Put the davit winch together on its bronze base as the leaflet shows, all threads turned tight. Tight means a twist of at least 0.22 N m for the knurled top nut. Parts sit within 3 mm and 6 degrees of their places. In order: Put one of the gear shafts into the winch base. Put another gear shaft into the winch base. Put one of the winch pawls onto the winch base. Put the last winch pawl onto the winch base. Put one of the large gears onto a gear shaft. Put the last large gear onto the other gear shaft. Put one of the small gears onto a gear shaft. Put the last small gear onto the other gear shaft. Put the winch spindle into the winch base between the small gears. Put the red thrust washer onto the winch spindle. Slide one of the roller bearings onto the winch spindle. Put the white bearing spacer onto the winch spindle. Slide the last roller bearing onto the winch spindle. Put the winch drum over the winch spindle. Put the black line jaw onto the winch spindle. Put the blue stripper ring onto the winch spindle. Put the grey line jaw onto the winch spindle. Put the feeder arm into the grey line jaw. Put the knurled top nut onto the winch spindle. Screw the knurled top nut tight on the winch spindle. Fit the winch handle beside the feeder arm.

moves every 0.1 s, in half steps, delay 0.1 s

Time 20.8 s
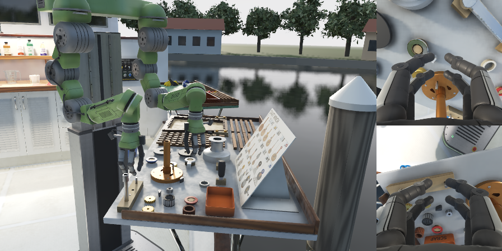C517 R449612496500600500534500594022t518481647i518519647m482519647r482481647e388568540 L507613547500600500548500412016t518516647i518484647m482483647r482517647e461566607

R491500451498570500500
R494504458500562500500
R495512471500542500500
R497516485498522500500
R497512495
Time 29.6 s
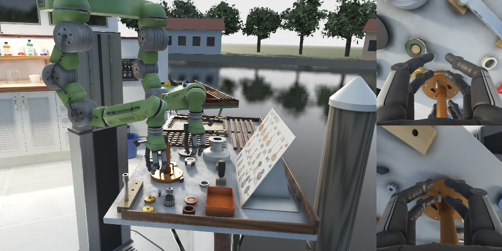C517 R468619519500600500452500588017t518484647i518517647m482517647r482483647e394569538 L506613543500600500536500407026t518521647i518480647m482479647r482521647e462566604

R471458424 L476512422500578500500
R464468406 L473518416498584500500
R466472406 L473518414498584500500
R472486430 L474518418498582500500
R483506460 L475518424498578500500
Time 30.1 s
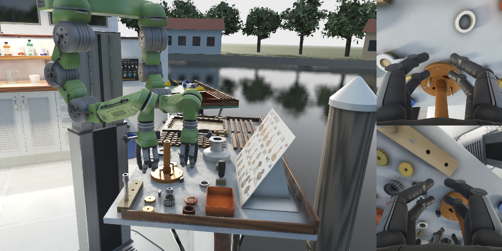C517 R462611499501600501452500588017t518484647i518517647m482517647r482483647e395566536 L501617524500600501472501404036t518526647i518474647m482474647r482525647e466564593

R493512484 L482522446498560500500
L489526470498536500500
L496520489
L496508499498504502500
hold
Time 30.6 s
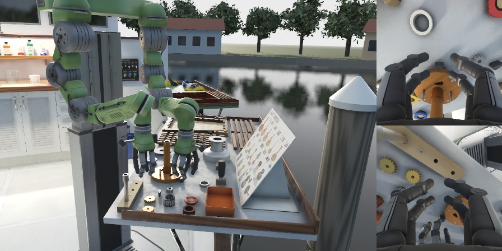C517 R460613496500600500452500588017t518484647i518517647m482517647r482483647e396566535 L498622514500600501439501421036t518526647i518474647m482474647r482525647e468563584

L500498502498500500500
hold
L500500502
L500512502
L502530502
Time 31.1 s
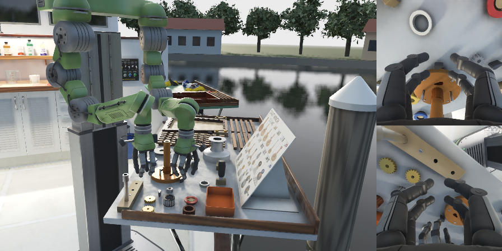C517 R460613496500600500452500588017t518484647i518517647m482517647r482483647e396566535 L498623514500600500439500421036t518526647i518474647m482474647r482525647e468563585

L502536502498500500500
L502530502t500498500i500502500m500501500r500498500
L500518502t500492500i500508500m500507500r500493500
L500508502t500487500i500513500m500512500r500488500
L498502502t500487500i500513500m500512500r500487500
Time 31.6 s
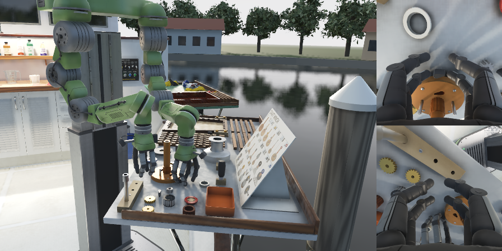C517 R460613496500600500452500588017t518484647i518517647m482517647r482483647e396566535 L499630514500600500439500421023t518519647i518480647m482480647r482520647e468565585

Lt500496499i500505499m500504499r500495499
Lt500496496i500508495m500511495r500489495
Lt500492494i500514492m500519491r500482491
Lt500488494i500517491m500523489r500477489
L500498502t500492497i500512494r500478490
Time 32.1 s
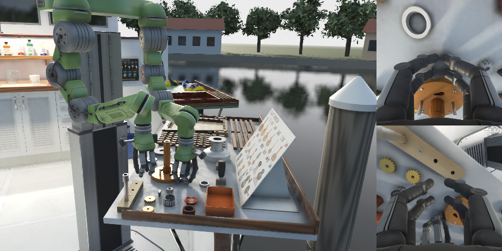C517 R460613496500600500452500588017t518484647i518517647m482517647r482483647e396566535 L498630514500600499439500421000t518508643i518495642m482482646r482517646e468565585

Lt500498499i500503499m500516493r500484493
Lt500505502i500493503m500506498r500494498
Lt500507503i500490504m500503499r500497499
Lt500505503i500493503m500505499r500495499
Lt500497499i500505498m500514495r500486495
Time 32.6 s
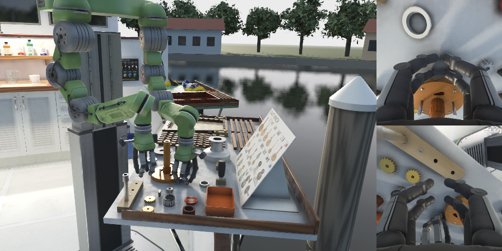C517 R460613496500600500452500588017t518484647i518517647m482517647r482483647e396566535 L498630514500600499439499421009t518513645i518488645m482481646r482518647e468565585

Lt500489494i500516492m500522490r500478490
Lt500489494i500516492m500523490r500477489
L500498502t500493497i500510495r500478490
L500476502t500496500i500505499m500512496r500489496
L501446504500502500500t500504502i500495503m500500501r500500501
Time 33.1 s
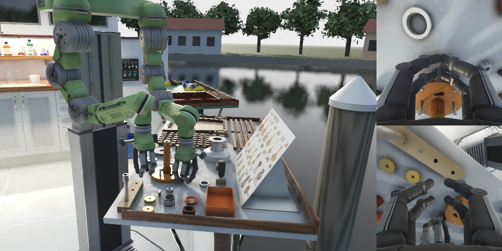C517 R461613496500600500452500588017t518484647i518517647m482517647r482483647e396566535 L499629514500600499439499421000t518507643i518496642m482490643r482509643e468565585

L520440524500504500500t500505503i500492504m500498502r500502502
L546460549502506500500t500505502i500493503
L567482567502506500500t500499499i500501499m500505498r500495498
L574496573502506500500t500489496i500514494m500515494r500485494
L565512565t500486494i500519491m500519491r500481491
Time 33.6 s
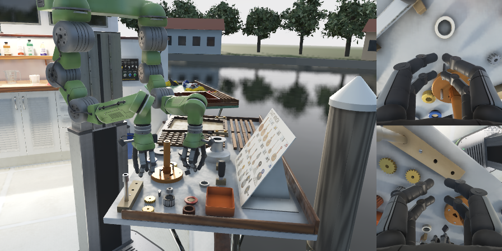C517 R460613496500600500452500588017t518484647i518517647m482517647r482483647e396566535 L509620524500600499435499424004t518511645i518491644m482491644r482509644e469563589

L549530552500504498500t500503503i500495504m500496504r500504504
L531536532t500505502i500495503m500496502r500504502
L512532514t500505502i500493503m500494503r500506503
L501518504t500502501i500497501m500497501r500503501
L498508502500500500500t500500501i500499501m500499501
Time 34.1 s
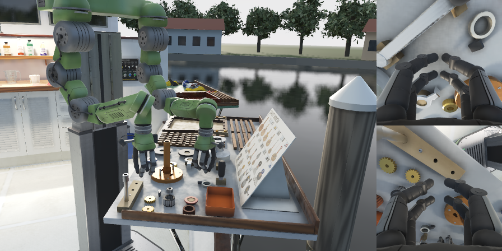C517 R460613496500600500452500588017t518484647i518517647m482517647r482483647e396566535 L518627533500600500434500425006t518512646i518489646m482489646r482510646e470565594

hold
Lt500499500
Lt500501500i500498500m500499500r500502500
R496476491 L495482495500488500500t500507500i500493500m500493500r500507500
R488444475 L490460486500470500500t500513500i500487500m500487500r500513500
R481426450 L488456479500450500500t500516500i500483500m500483500r500517500
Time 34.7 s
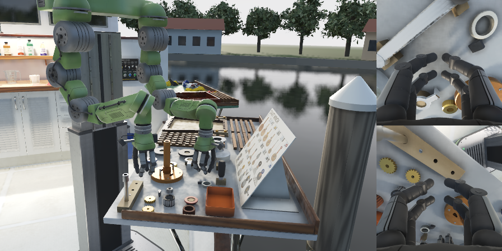C517 R460612495500600500452500588017t518484647i518517647m482517647r482483647e396565535 L518627533500600500436500423010t518513647i518487646m482488646r482513646e471565594

R473430426 L486472477502432500500t500517500i500482500m500482500r500518500
R468434411 L486486479502424500500t500515500i500484500m500484500r500516500
R466436406 L486492479500422500500i500489500m500489500
R468438411 L489494484500420500500
R470440419 L490496486500420500500
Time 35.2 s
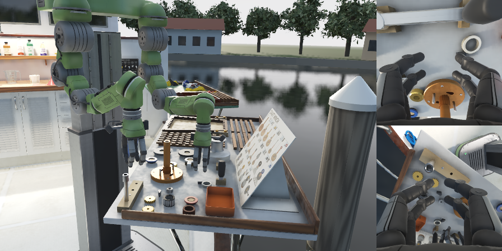C517 R453592473501600501452500588017t518484647i518517647m482517647r482483647e403552525 L514620527500600500496500400057t518537647i518464647m482464647r482536646e471565590

R475462438e512458466 L490494488500422500500e501506492
R483488462 L490494488500422500500
R491504484 L492496490500422500500
R497504495 L492496490500420500500
L492496490500420500500
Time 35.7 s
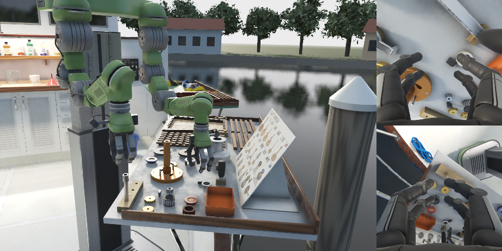C517 R449587461500600501452500588017t518484647i518517647m482517647r482483647e404547520 L512619523500600500562500422060t518538647i518462647m482462647r482537646e472566588

L494496491500422500500
L493498493500422500500
L493496493500420500500
L494496491500420500500
L493498493500422500500
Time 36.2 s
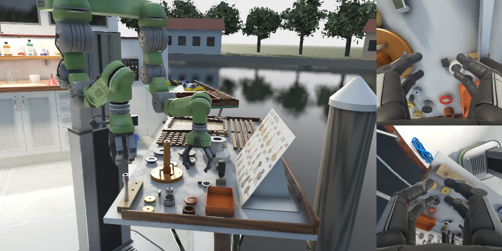C517 R449587461500600500452500588017t518484647i518517647m482517647r482483647e404547520 L511618520500600500597500475060t518538647i518462647m482462647r482537646e472567586

L493496493498422500500
L493496493500422500500
L495496493500420500500
L495496493500420500500
L495498495500422500500
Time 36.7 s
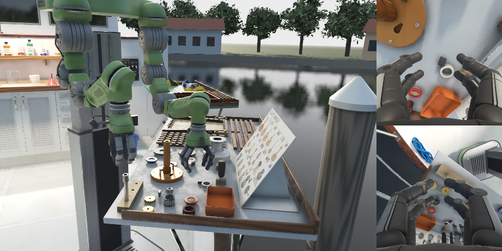C517 R449587461500600500452500588017t518484647i518517647m482517647r482483647e404547520 L509618518500600500590500544060t518538647i518462647m482462647r482537646e472568584

L495498495500422500500
L495500495500422500500
L495498493500422500500
L495500495500424500500
L496502497500430500500
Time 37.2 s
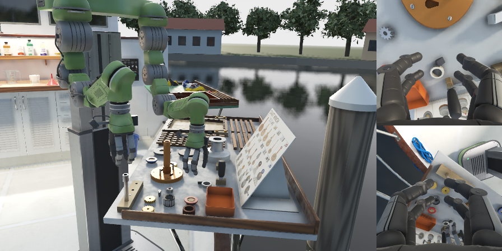C517 R449587461500600500452500588017t518484647i518517647m482517647r482483647e404547520 L508618515500600500534500594060t518538647i518462647m482462647r482537646e472569582

L496508497498448500500
L496512497498466500500
L496510499500484500500
L498504502500494500500
hold
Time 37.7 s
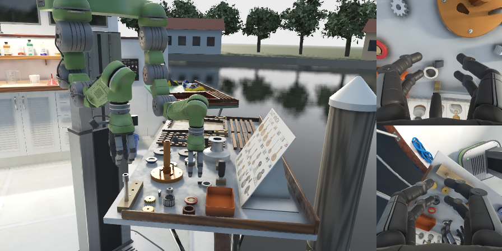C517 R449587461500600500452500588017t518484647i518517647m482517647r482483647e404547520 L507620514500600500499500600060t518538647i518462647m482462647r482537646e472570582

hold
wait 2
R501498504 L501498504
hold
R499498504
hold
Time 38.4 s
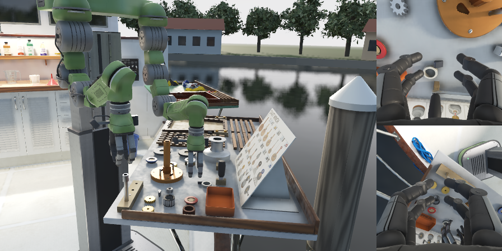C517 R449587461500600500452500588017t518484647i518517647m482517647r482483647e404547520 L508620515500600500499500600060t518538647i518462647m482462647r482537646e472570582

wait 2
Lt500503501i500497501m500497501r500504501
Lt500513503i500487503m500487503r500514503
Lt500525502i500475502m500474502r500526502
Lt500529499i500469499m500469499r500530499
Lt500520498i500476497m500476497r500524497
Lt500514497
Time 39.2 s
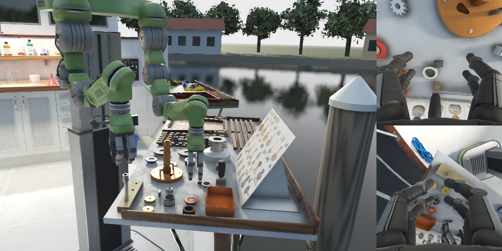C517 R449587461500600500452500588017t518484647i518517647m482517647r482483647e404547520 L508620515500600500499500600106t518561649i518439649m482439649r482561649e472570582

Lr500505499
Lt500503499
Lt500499500i500501500m500501500r500499500
L500504502t500487500i500506500m500506500r500493500
L500510502t500487500i500512500m500512500r500488500
